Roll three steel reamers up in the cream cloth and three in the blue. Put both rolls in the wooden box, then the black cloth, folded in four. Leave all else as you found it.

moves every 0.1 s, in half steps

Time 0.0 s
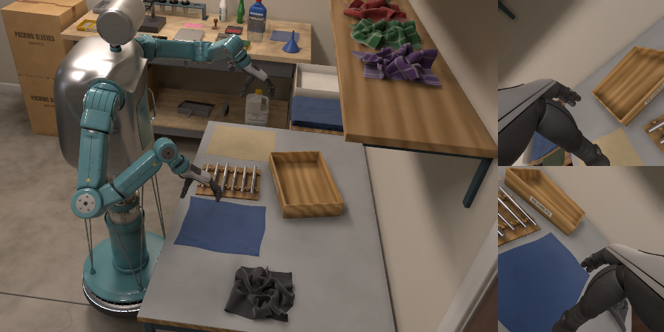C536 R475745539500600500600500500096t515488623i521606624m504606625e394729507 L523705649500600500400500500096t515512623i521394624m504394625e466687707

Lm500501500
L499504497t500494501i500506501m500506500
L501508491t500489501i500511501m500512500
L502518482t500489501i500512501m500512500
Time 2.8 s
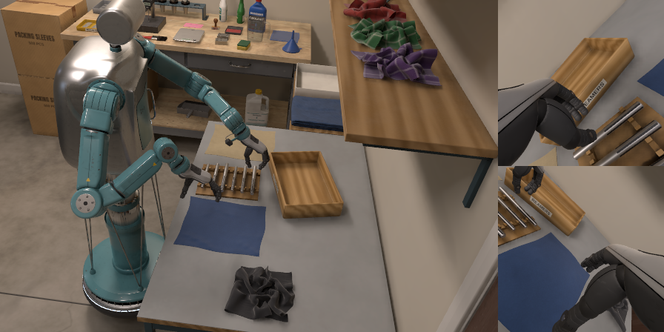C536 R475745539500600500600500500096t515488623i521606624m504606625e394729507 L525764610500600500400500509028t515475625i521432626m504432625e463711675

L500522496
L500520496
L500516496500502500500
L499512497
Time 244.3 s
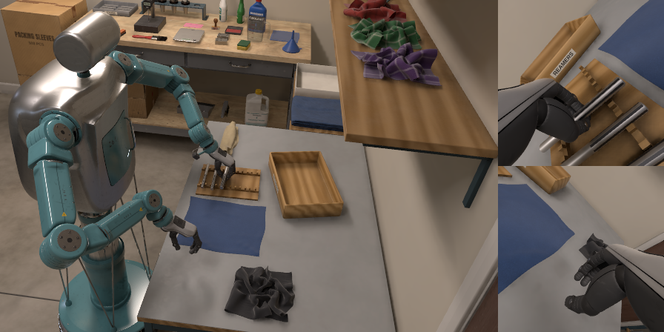C536 R466766499500600500600500493030t515524625i521569625m504569626e399707441 L494782612500600500400500510000t515455621i521447624m505449622e439705675

Lm500503499
Lt503485493i498512495
Lt502487495i498511496
Lt502489496i499510496m500502500
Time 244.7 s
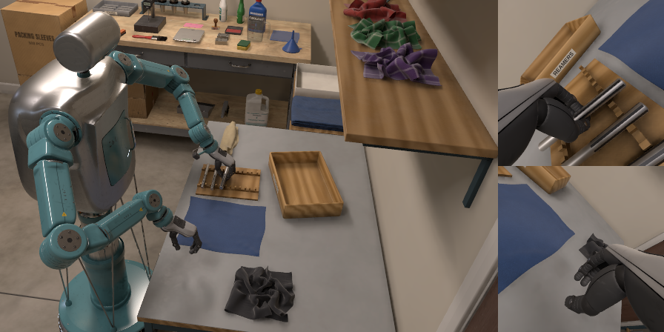C536 R466766499500600500600500493030t515524625i521569625m504569626e399707441 L494782612500600500400500510000t515456621i520447624m505449622e439705675

Lt502491497i500509497m500501500
L500496500t502493497i500508497m500501500
Lt501495498i500506498m500500501
Lt501497500i500505499
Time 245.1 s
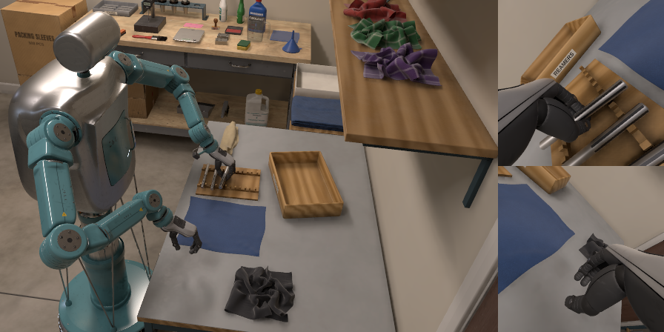C536 R466766499500600500600500493030t515524625i521569625m504569626e399707441 L495781612500600500400500509000t515457622i521447624m505448624e439705675

Lt501498500i500504499m500499500
Li499503499
L500498500t501499500i499501500m500499501
L500494500t501501500m500499501
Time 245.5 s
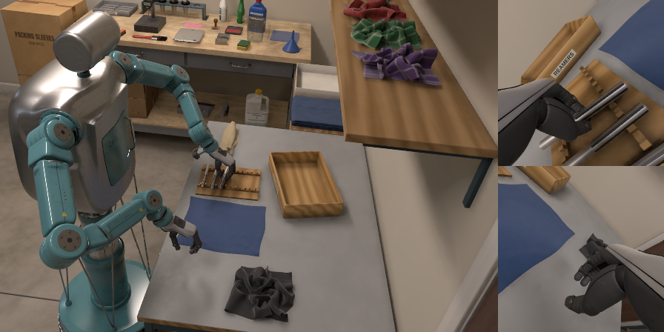C536 R466766499500600500600500493030t515524625i521569625m504569626e399707441 L495781612500600500400500510000t515459623i521446625m505447625e439705675

L500488500i500501500
L500484500t500501500m500499500
L500482500i500500499
L502480501t499500500
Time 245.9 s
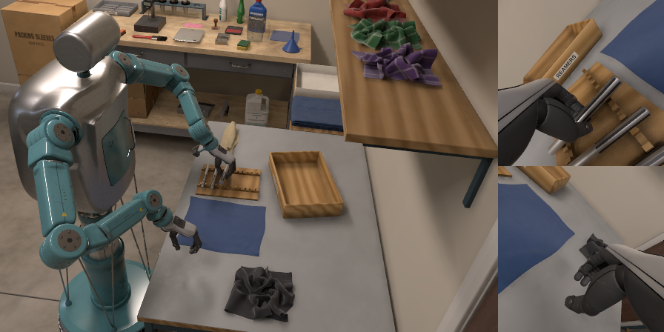C536 R466766499500600500600500493030t515524625i521569625m504569626e399707441 L495778612500600500400500510001t515461624i521446625m505445625e439704676

L501480498i500499500
L499482494t500498499i500501500
L497482486t501495499i500502500m500502500
L497482479e514496492
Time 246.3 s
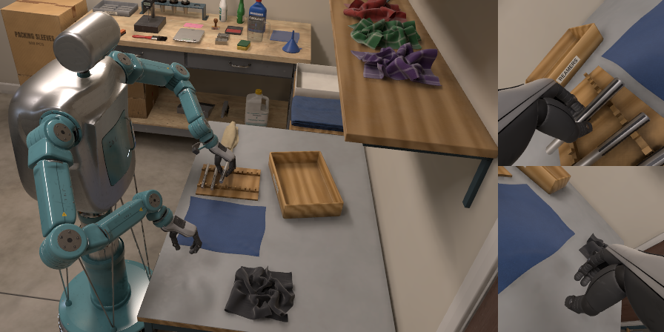C536 R466766499500600500600500493030t515524625i521569625m504569626e399707441 L494774610500600500400500510001t515461624i521445625m504445626e440702676

L496482472e516498489
L495484471500502500500t500498499m500501499e514502485
L493486465t500499499i500502499m500500499e513506482
L492490464e515510479
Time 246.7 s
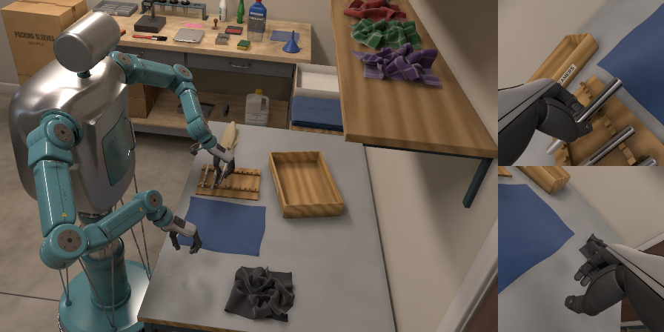C536 R466766499500600500600500493030t515524625i521569625m504569626e399707441 L493771603500600500401500510001t515461624i521445625m504445626e443703673

L493494463t500499500i500501500e515512476
L492498460t500497500i500501500m500502500e515514472
L490500456t500495499i500503499m500502499e517516468
L487502449500502500500t500496499i500503499m500501499
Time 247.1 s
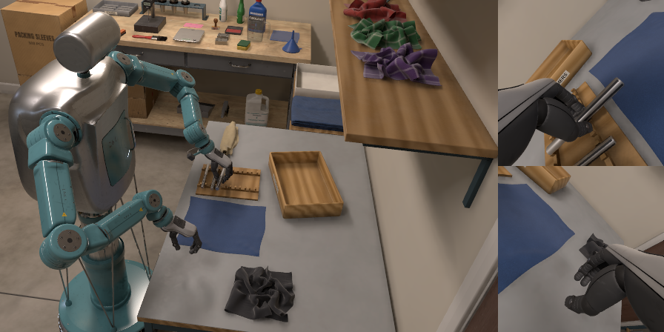C536 R466766499500600500600500493030t515524625i521569625m504570626e399707441 L491771594500600500401500511001t515461624i521445625m504445626e446706667

L485500444t500498499i500502499
L483502440t500499500i500501500
L481502436i499500500m500501500
L480504434500502500500t501500500
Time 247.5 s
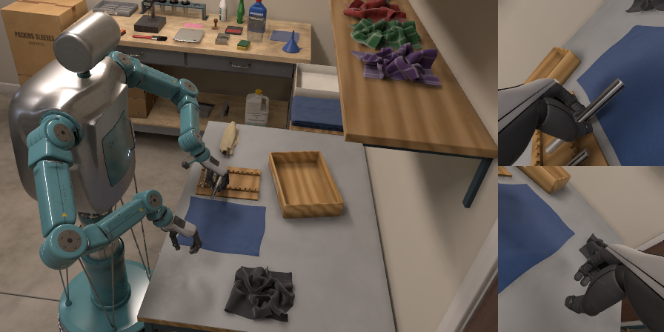C536 R466766499500600500600500493030t515524625i521569625m504570626e399707441 L488772583500600500401500511002t515462624i521445626m504444625e450711658

L482504435i500501500e516518444
L481504439e516514444
L483504440
L484504446500502500500
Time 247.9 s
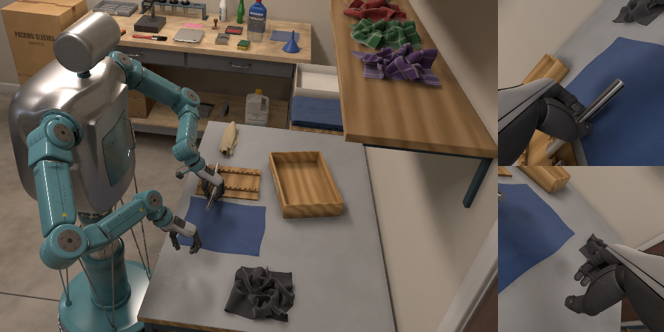C536 R466766499500600500600500493030t515524625i521569625m504570626e399707441 L484773568500600500401500512003t515463624i521445626m504445626e453715646

L487504452t500499500
L489504458
L492506464
L494506468500502500500
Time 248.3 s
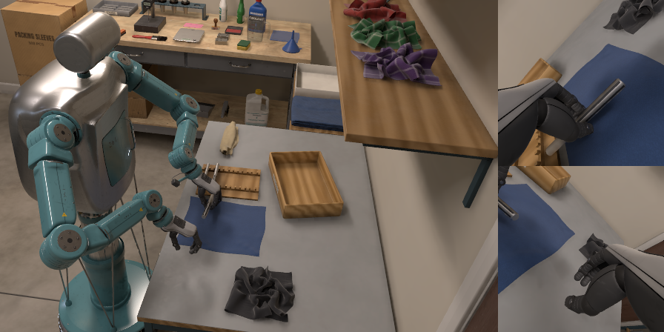C536 R466766499500600500600500493030t515524625i521569625m504570626e399707441 L482775560500600500401500513004t515463625i521445626m504445626e453718637

L495508474
L497510475
L496512476e501502475
L498512477
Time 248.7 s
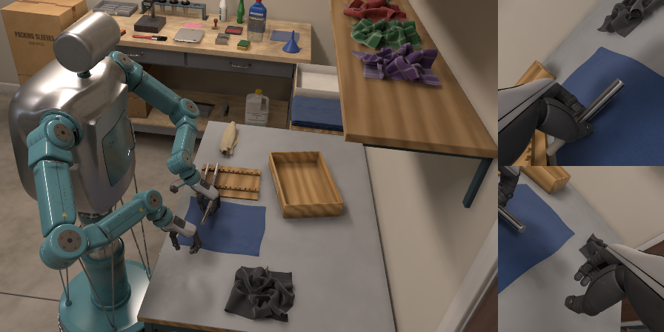C536 R466766499500600500600500493030t515524625i521569625m504570626e399707441 L481777554500600500401500514004t515463625i521445626m504445626e453719631

L497512479
L496510483
L498508487500502500500
L498504492
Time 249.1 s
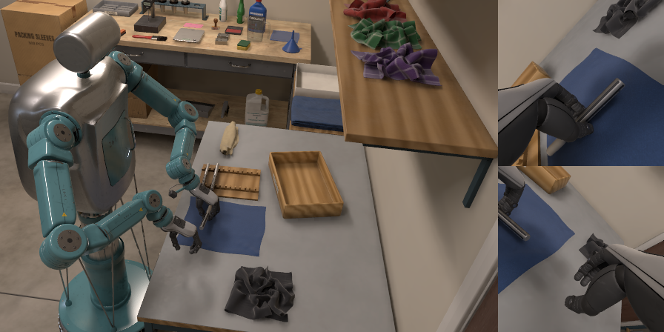C536 R466766499500600500600500493030t515524625i521569625m504570626e399707441 L480780551500600500401500514004t515463625i521445626m504445626e452720628

L499502494
hold
hold
hold
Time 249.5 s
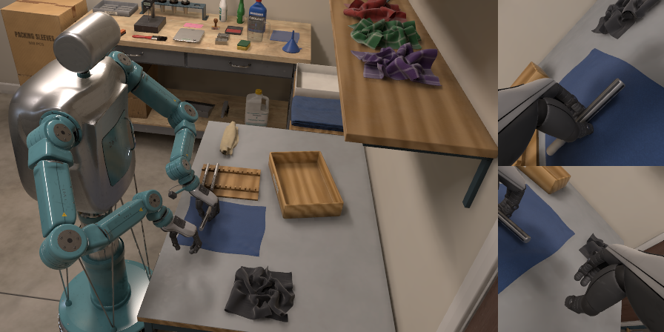C536 R466766499500600500600500493030t515524625i521569625m504570626e399707441 L480780550500600500401500515004t515463625i521445626m504445626e452721627

L500500500
L500504500500498500500
L500506500500496500500
L500508500500496500500
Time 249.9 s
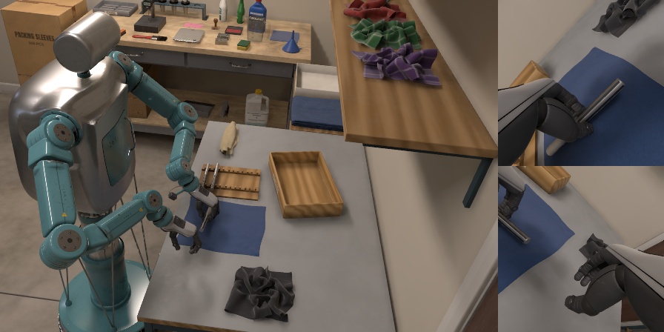C536 R466766499500600500600500493030t515524625i521569625m504570626e399707441 L480781550500600500401500513004t515463625i521445626m504445626e452721626

L500510500500496500500
L500510500500496500500
L500506500
L500504500500498500500
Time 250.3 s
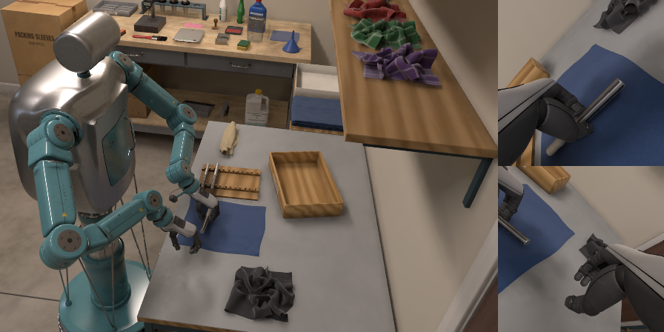C536 R466766499500600500600500493030t515524625i521569625m504570626e399707441 L480783550500600500401500511004t515463625i521445626m504445626e451722626

hold
hold
hold
L500500500t500499500i500500499
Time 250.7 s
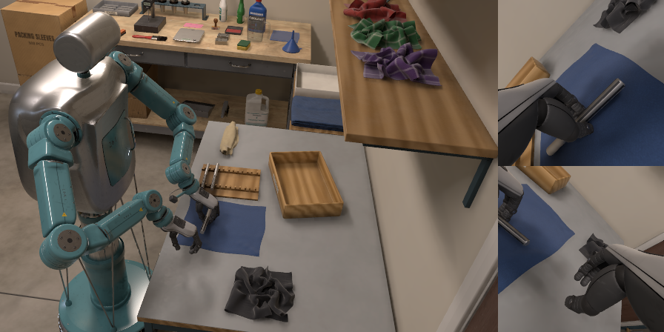C536 R466766499500600500600500493030t515524625i521569625m504570626e399707441 L480784550500600500401500510004t515463625i521445626m504445626e451722625

Lt501500500i500500501m500501500
Lt500501500i500499500m500499500
Lt500502500i500498500m500498500
Lt500502500m500497500
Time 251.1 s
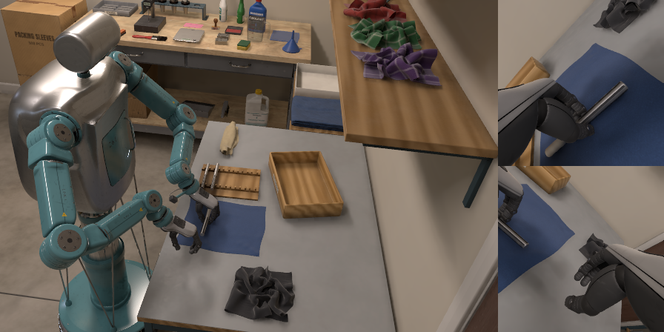C536 R466766499500600500600500493030t515524625i521569625m504570626e399707441 L480784550500600500401500510009t515466625i521443626m504442626e451722625

Lt500502500i500497500m500497500
Lt500507499i500491499m500491499
Li500491499m500491499
Li500494499m500494499
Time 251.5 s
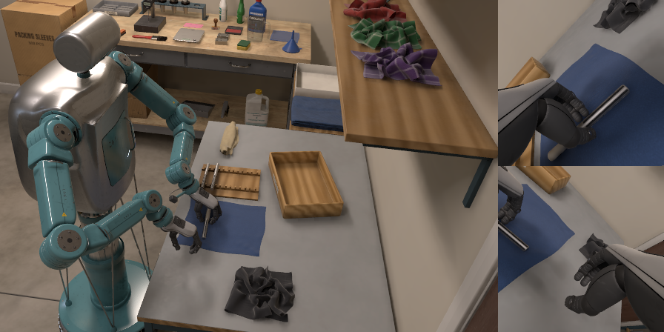C536 R466766499500600500600500493030t515524625i521569625m504570626e399707441 L480783550500600500401500510024t515473624i521434625m504434625e451722625

Lt500500499i500499500m500499500
Lt500498500i500502500m500502500
hold
hold
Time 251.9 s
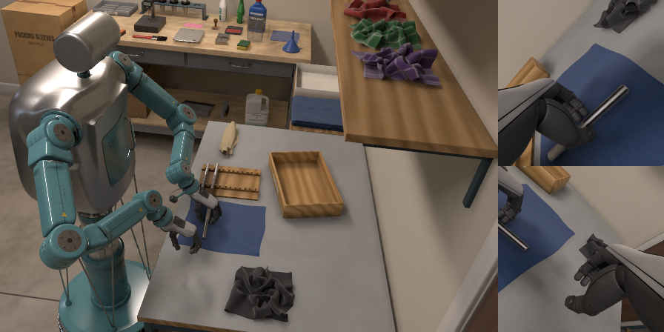C536 R466766499500600500600500493030t515524625i521569625m504570626e399707441 L480783550500600500401500510022t515472624i521435625m504435625e451722625

hold
hold
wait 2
L500502500
hold
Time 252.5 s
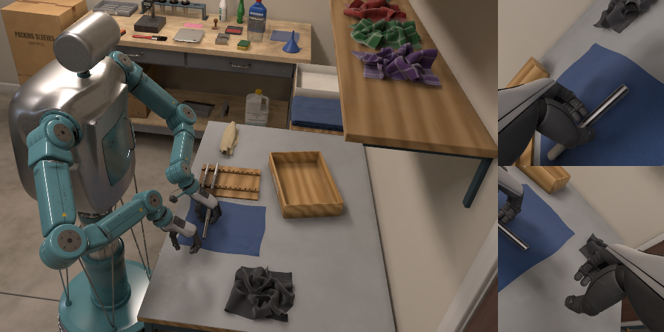C536 R466766499500600500600500493030t515524625i521569625m504570626e399707441 L480784550500600500401500510021t515471624i521435625m504435625e451722625

hold
hold
L500496500
L500490500
L500484500
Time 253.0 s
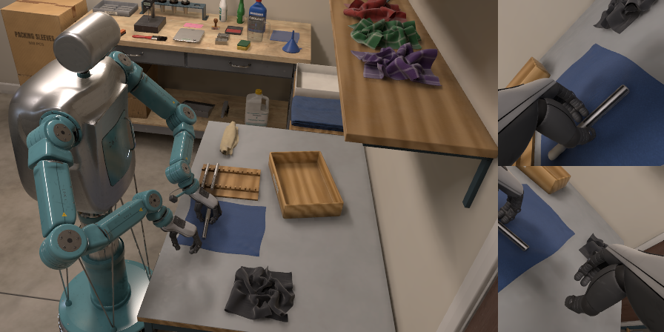C536 R466766499500600500600500493030t515524625i521569625m504570626e399707441 L480783550500600500401500510021t515471624i521435625m504435625e451722626

L500480500
L500476500
L499476502
L500478507e509488508
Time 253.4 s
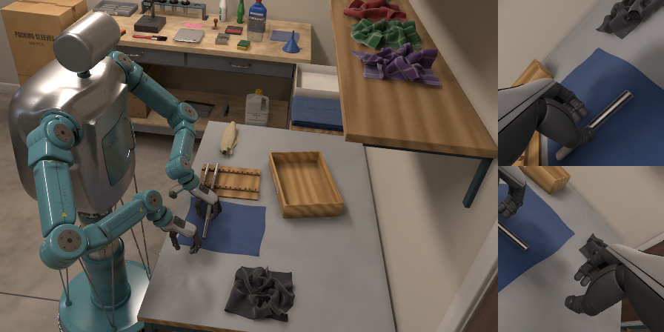C536 R466766499500600500600500493030t515524625i521569625m504570626e399707441 L480779550500600500401500510021t515471624i521435625m504435625e452721626

L502480515e509488515
L502480527e506488528
L501482536e505490538
L503484544
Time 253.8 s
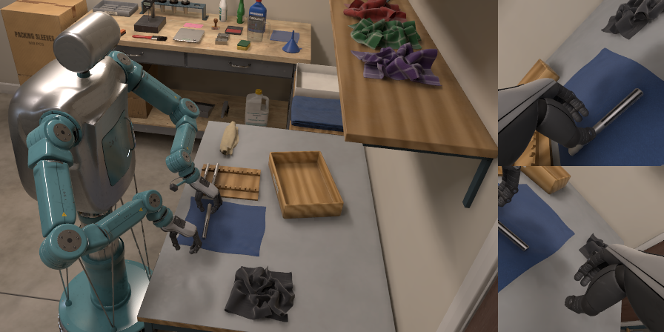C536 R466766499500600500600500493030t515524625i521569625m504570626e399707441 L480774556500600500401500510021t515471624i521435625m504435625e453719632

L504488547
L504492550
L504496554
L504498561
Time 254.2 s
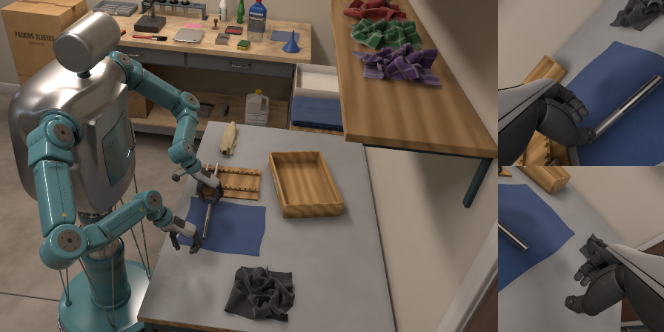C536 R466766499500600500600500493030t515524625i521569625m504570626e399707441 L481772566500600500401500510021t515471624i521435625m504435625e452717642

L504498566e490480562
L505498571e488476565
L506498574e481476568
L505498576e477476568
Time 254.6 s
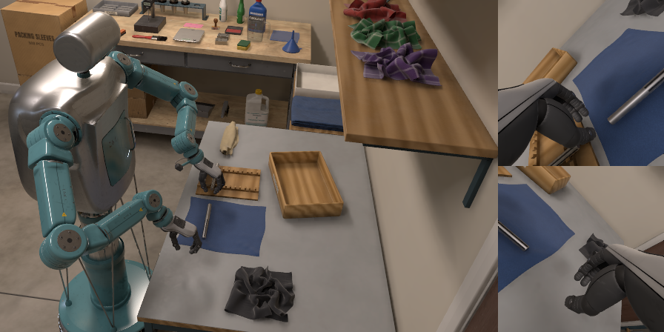C536 R466766499500600500600500493030t515524625i521569625m504570626e399707441 L482771581500600500401500510021t515471624i521435625m504435625e449712657

L506498574e476474565
L505500571e473474559
L505500564e475474552
L503500556e475476544
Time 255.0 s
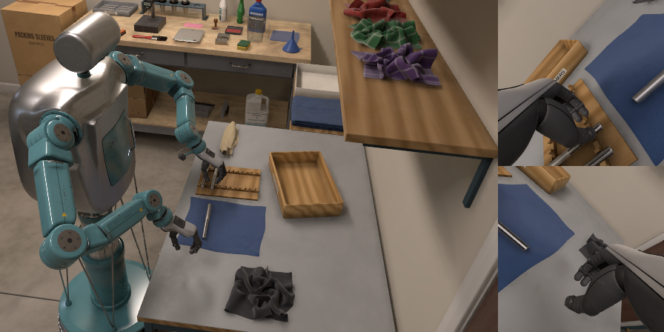C536 R466766499500600500600500493030t515524625i521569625m504570626e399707441 L483771596500600500401500510021t515471624i521435625m504435625e444707669

L503500549e478478536
L502502542e482482529
L504506535
L503510533
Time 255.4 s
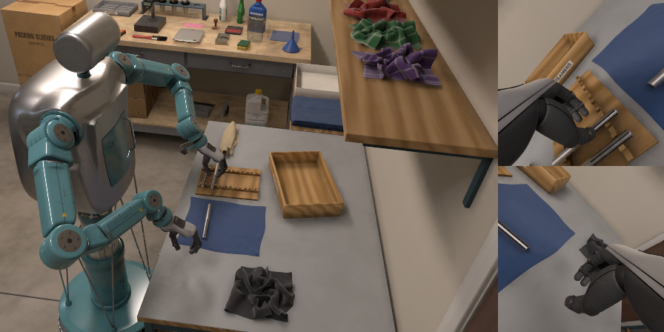C536 R466766499500600500600500493030t515524625i521569625m504570626e399707441 L484772606500600500401500510021t515471624i521435625m504435625e440703676

L503514530
L502518527
L502518523
L501518517
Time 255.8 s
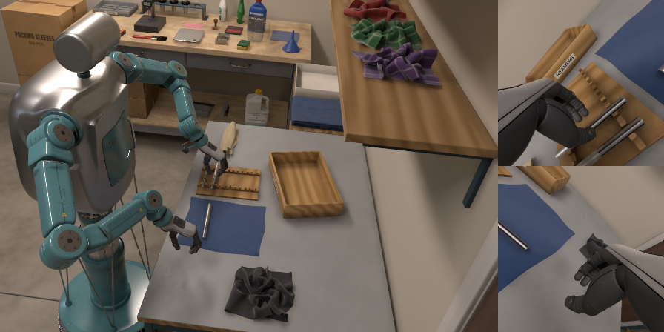C536 R466766499500600500600500493030t515524625i521569625m504570626e399707441 L485775611500600500401500510021t515471624i521435625m504435625e436702679

L501518510
L500516504
L500516500
L500516500
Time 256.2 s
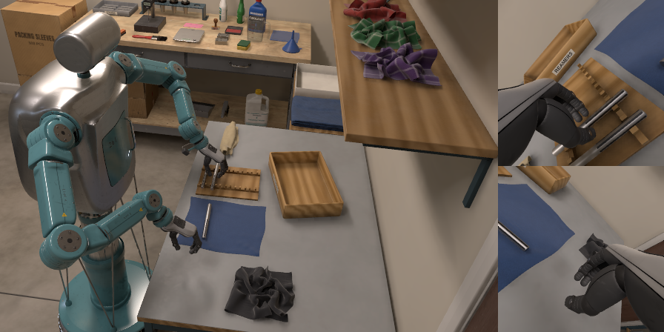C536 R466766499500600500600500493030t515524625i521569625m504570626e399707441 L485779613500600500401500510021t515471624i521435625m504435625e436703679

L500516500
L500512500
L500508500
L500504500
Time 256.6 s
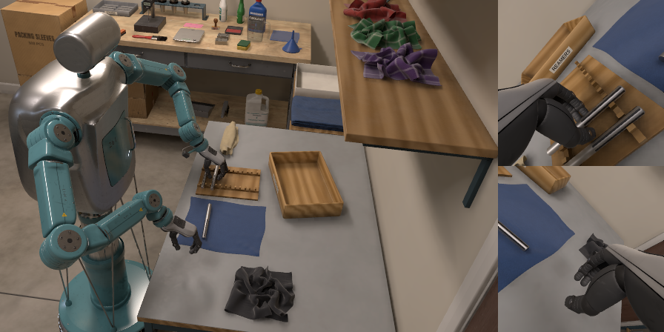C536 R466766499500600500600500493030t515524625i521569625m504570626e399707441 L485781613499600500401499510021t515471624i521435625m504435625e436704679

hold
hold
Lt500498500i500502500m500502500
Lt500496500i500504500m500505500
Lt500496500i500504500
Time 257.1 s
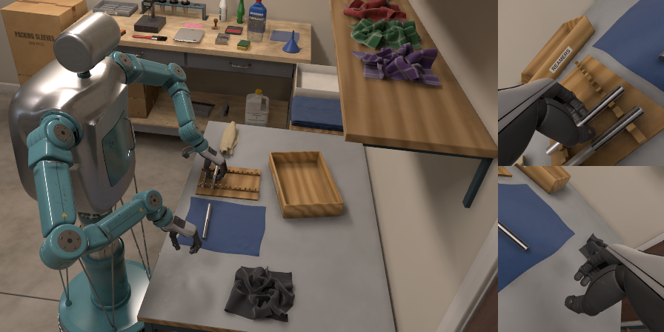C536 R466766499500600500600500493030t515524625i521569625m504570626e399707441 L485782613500600500401500510016t515469624i521438625m504438625e436704679

Lt500496500i500505500m500505500
Lt500496500i500505500m500505500
Lt500496500i500505500
Lt500498499i500502499m500501499
Lt501489496i499507497m500503498
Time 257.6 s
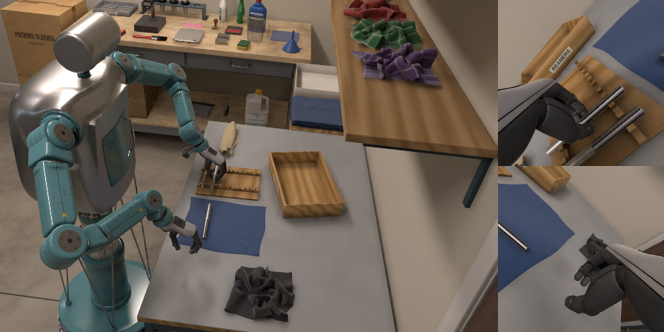C536 R466766499500600500600500493030t515524625i521569625m504570626e399707441 L485782613500600500401500510008t516465624i521442626m504442626e436704679

Lt502481493i499512495m500506497
Lt502479491i499514494m500508496
Lt502478490i499515493m500509496
Lt502484493i499512495
